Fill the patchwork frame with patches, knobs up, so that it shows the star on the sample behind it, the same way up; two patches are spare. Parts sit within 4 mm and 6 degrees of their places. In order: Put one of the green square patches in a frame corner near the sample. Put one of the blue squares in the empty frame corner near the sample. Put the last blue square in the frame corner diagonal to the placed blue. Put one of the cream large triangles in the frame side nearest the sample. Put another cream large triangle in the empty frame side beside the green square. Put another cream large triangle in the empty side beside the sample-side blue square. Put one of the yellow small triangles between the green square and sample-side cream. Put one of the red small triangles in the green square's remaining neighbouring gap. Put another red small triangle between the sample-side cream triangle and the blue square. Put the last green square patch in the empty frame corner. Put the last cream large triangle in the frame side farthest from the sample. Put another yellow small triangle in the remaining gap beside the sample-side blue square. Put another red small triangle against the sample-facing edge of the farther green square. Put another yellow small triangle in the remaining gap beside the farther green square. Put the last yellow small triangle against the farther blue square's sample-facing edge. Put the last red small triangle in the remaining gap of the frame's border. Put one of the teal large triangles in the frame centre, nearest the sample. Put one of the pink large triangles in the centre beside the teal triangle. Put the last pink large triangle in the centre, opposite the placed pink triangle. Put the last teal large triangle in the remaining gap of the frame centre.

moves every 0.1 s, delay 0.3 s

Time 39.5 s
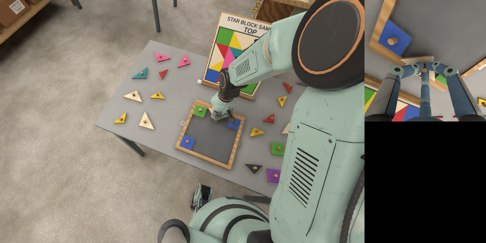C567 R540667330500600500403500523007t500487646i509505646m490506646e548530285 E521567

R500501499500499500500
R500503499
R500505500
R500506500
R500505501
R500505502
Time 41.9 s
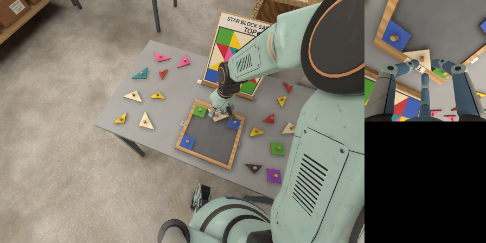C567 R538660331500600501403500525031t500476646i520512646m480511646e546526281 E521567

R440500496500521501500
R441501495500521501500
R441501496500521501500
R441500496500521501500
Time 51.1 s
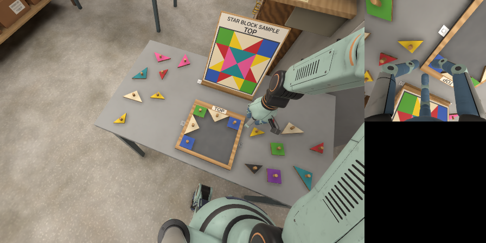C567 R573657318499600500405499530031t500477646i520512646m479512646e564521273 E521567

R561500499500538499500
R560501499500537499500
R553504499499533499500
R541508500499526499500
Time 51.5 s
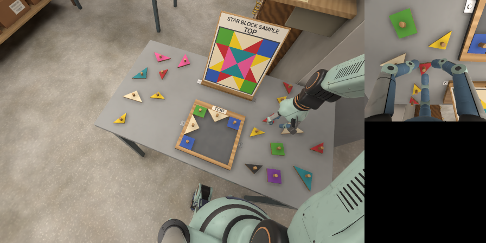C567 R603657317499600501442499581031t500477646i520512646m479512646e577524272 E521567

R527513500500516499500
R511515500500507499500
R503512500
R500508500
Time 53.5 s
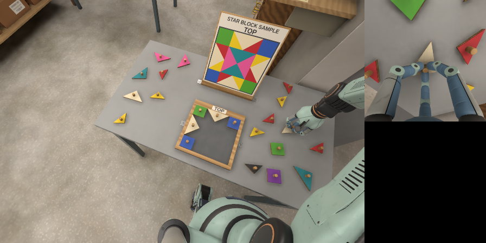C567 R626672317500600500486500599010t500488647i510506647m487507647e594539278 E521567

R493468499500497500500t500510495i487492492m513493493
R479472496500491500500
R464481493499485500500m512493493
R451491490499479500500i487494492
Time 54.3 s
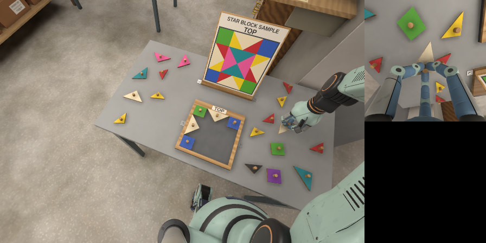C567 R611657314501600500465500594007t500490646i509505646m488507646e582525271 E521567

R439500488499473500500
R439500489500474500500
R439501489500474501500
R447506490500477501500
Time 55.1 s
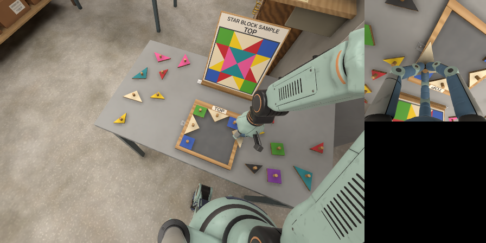C567 R560658304501600501409501542007t500490646i509505646m488507646e558516268 E521567

R499509500500500501500
R500504500
hold
Ri488494493
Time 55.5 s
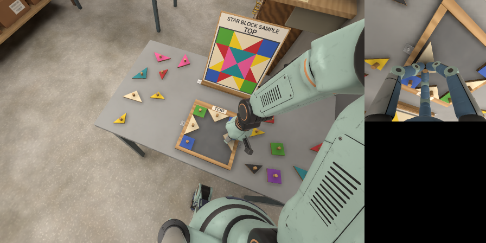C567 R552666302500600500405500531007t500490646i509505646m488507646e555521274 E521567

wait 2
R501501499500501500500
R502503498500502500500
R502504498
R501505499
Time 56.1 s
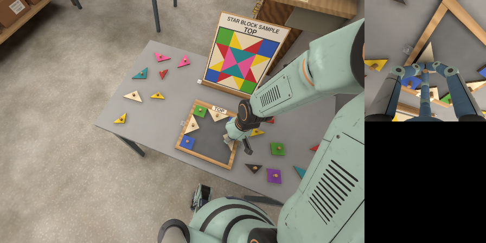C567 R552667303500600500405500531007t500490646i509505646m488507646e555522275 E521567

R501505500
R501505500
R502504500
R502503500
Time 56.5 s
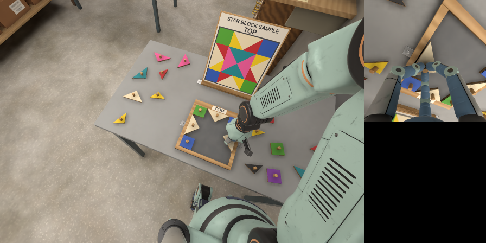C567 R553669302500600500406500533007t500490646i509505646m488507646e555523277 E521567

R501502500
hold
hold
Rt500508496i489494494
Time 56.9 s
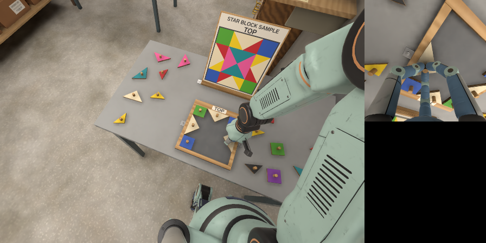C567 R553670302500600500406500533007t500490646i509505646m488507646e556524278 E521567

R500501500t500503498i495497497m505497497
Rt500499500i501500500m499500500
R500499500t500497500i502501500m498501500
R500494500t500496500i504502500m496502500
R500488500t500489500i510506500m491505500
R502478501m493504500
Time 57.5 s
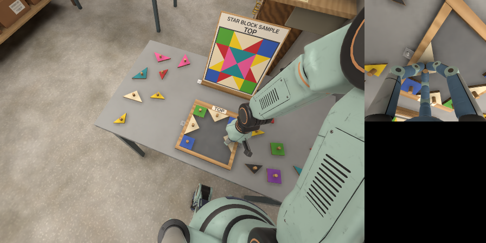C567 R553671302500600501406500533009t500489646i510506646m487507646e556524278 E521567

R506471504500501500500t500493501m497502501
R516475512499505500500
R528484521499509500500
R540493530500513500500
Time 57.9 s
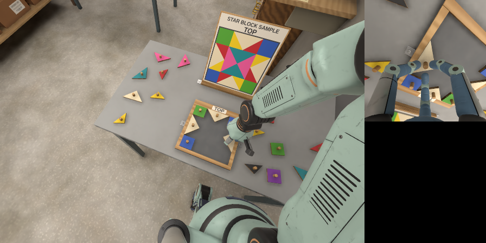C567 R554665302500600501406500533027t500479646i518510646m480511646e556520273 E521567

R547498535500515499500
R549500537500515499500
R549500537500515499500
R550500537500515499500
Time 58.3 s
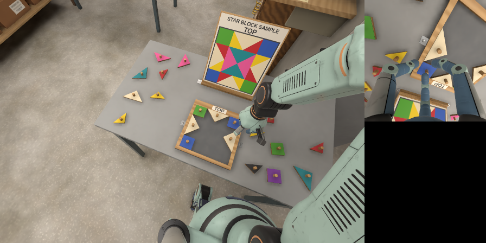C567 R562657309500600500409500542031t500477647i521512646m480511647e561518270 E521567

R549500537500515499500
R550500538501516499500
R550501537501516499500
R549501537501515500500
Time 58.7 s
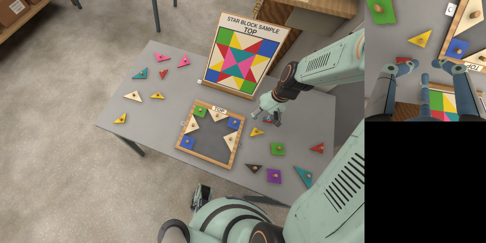C567 R586657327500600499423500563031t500477647i521512646m480511647e570525277 E521567

R547501536501514500500
R543504532501513499500
R535508526500511499500
R521513516500507499500
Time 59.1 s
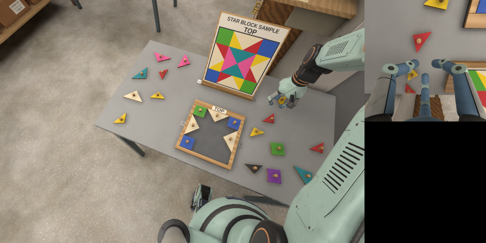C567 R607657343499600500439500579031t500477647i521512646m480511647e580537284 E521567

R509515507
R502512502
R500508501
hold
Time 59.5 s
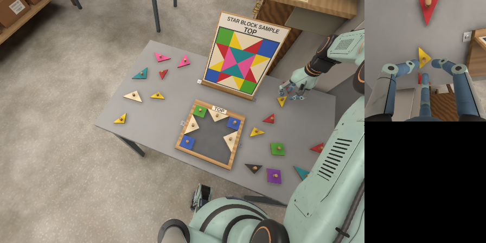C567 R622661354499600499453500588031t500477647i521512646m480511647e588550290 E521567

hold
hold
R500507500t500505500i496498500m505497500
R500515501
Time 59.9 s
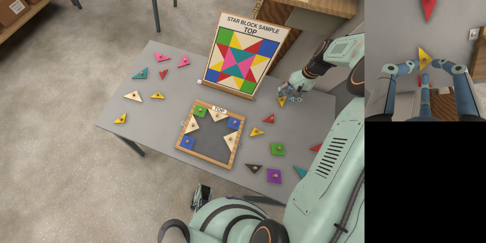C567 R623664355500600500453500588031t500477647i521512646m480511647e589553292 E521567

R500518501t500505500i496498500m505497500
R500515500t500505500i496498500m505497500
R500509499t500505500i496498500m505497500
R500505500t500505500i496497500m505497500
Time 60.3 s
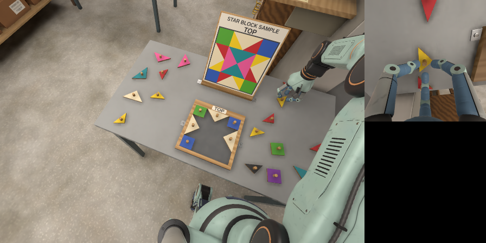C567 R623667355500600500453500588024t500480647i518511646m483509647e589555292 E521567

R500502500t500505500i496497500m505497499
Rt500505500i496497500m506497499
Rt500501499i499499499m502499499
R500499500t500505497i494496496m507496496
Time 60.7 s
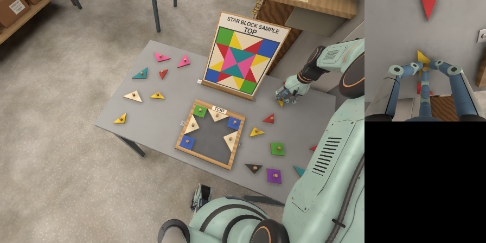C567 R623672355500600500453500588013t500486647i514508647m489506647e590557294 E521567

R500494500t500509495i488493493m512493492
R500487500t500511494i486492492m514492491
R498475499
R494467497500498500500
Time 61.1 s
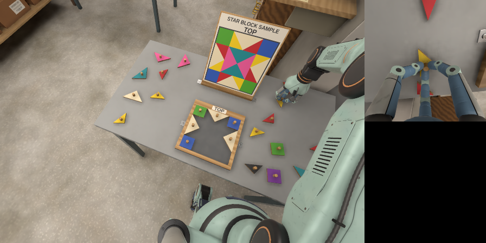C567 R623672355500600500453500588009t500488647i513507647m490505647e590557293 E521567

R483471490500494500500
R470481482500490500500
R458491477500487500500
R450497476500484500500
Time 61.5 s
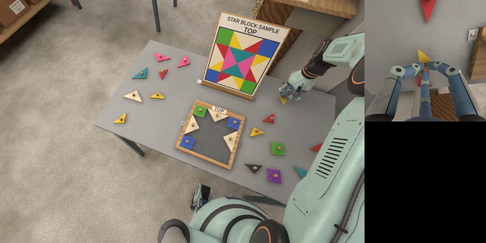C567 R622662354500600500452500588007t500489646i512507646m491505646e588551291 E521567

R446500476499483501500
R444500477499483501500
R444500480499484501500
R443500482500483500500
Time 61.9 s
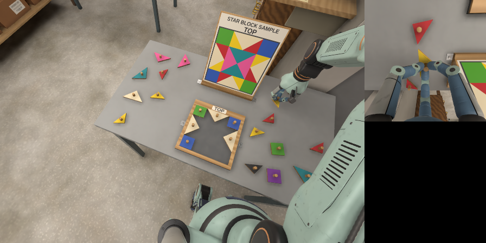C567 R608657347501600501439500579007t500489646i512507646m491505646e579537285 E521567

R442500485500483500500
R441500487499483501500
R441500490499483501500
R441500492500483501500
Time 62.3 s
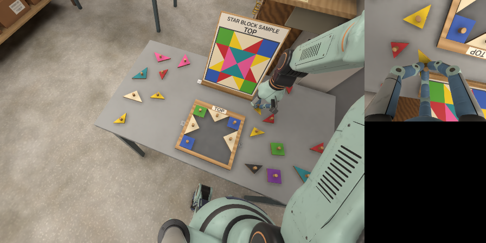C567 R581657336501600501419500559007t500489646i512507646m491505646e567528281 E521567

R441500494500483501500
R441501496500484501500
R449506499500486500500
R459511501499489500500
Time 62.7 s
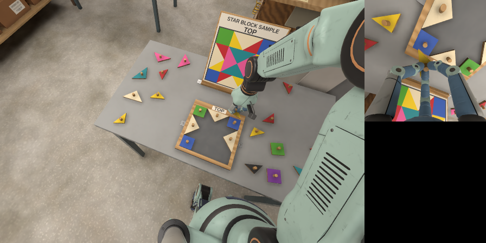C567 R558657332501600500408501539007t500489646i512507646m491505646e555525279 E521567

R474518501499492501500
R488521501
R497517500
R500510500
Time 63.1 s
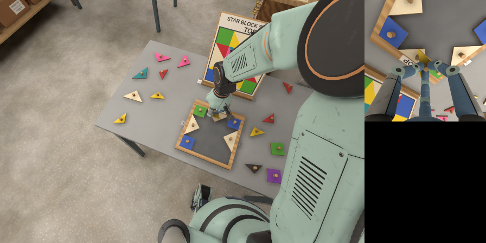C567 R535659330501600500402501517007t500489646i512507646m491505646e544526281 E521567

R501504500
hold
hold
hold
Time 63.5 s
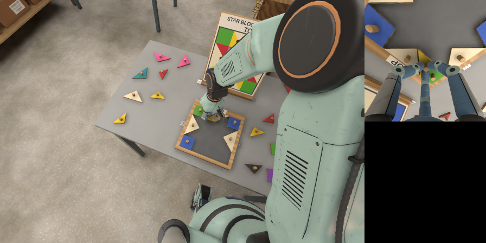C567 R529666330500600500401500513007t500489646i512507646m491505646e542531285 E521567

R500501501
R501502502
R501503502501501500500
R501505501
R500505501500500500500
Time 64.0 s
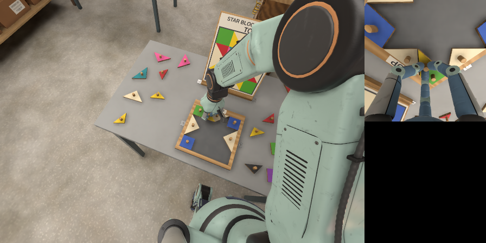C567 R530667330500600500401500513007t500489646i512507646m491505646e542531285 E521567

R500505502
R501504503
R501504501
hold
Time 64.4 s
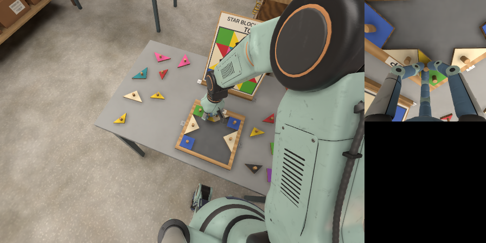C567 R530669331500600500401500513007t500489646i512507646m491505646e542532287 E521567

R500501500
hold
Ri486492492m513494493
hold
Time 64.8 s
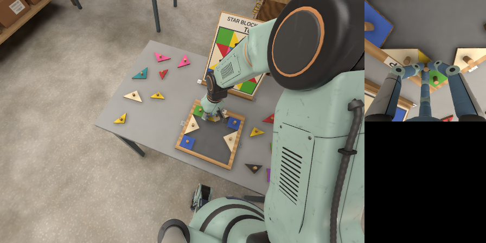C567 R530670331500600500401500513007t500489646i512507646m492505646e542533288 E521567

Rt500505497i492496496m507496496
R500502500t500501500i499499500m501499500
Rt500498500i502501500m498501500
R500501500t500496500i503502500m497502500
R500498500t500491500i508504500m490506500
R500492500t500490500i509505500m489506500
R501483500i505503500m492505500
R502474499i501501500
R511471499500501500500m499501500
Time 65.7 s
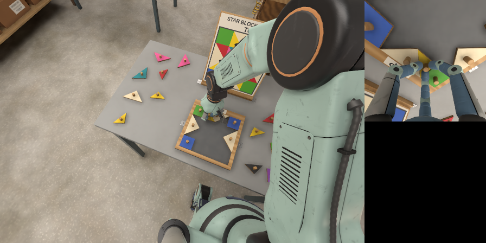C567 R530670331500600500401500513017t500484646i516509646m487507646e542533287 E521567

R525478498500503500500
R540487498500504500500
R550495498500505500500
R556499500500506500500
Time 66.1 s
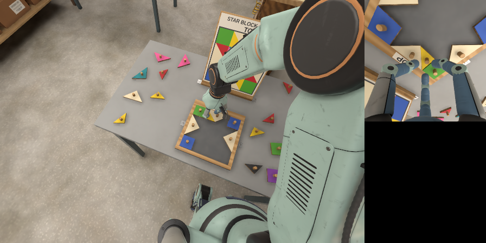C567 R532661331500600500401500514031t500477646i520512646m480512647e545527282 E521567

R559500502501506499500
R560500505501506499500
R558500507501506499500
R557500510501506499500
